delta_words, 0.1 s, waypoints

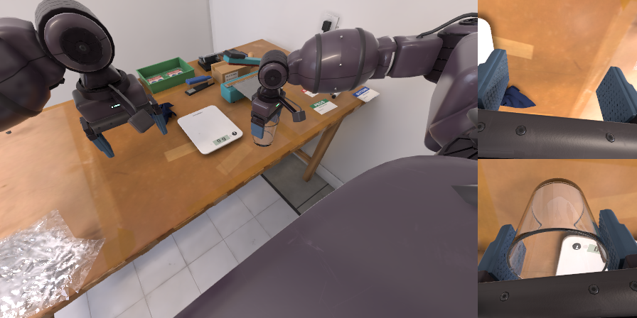R 82 400 453, 0 100 0, -60 0 -80, 79. L -204 267 271, 0 100 0, -81 0 -59, 94. Camera 503, 0 78 62, 100 0 0

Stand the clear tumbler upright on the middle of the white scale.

R left 70 up 30 away 40 ccw 4 close 16 L down 1 tipaway 0
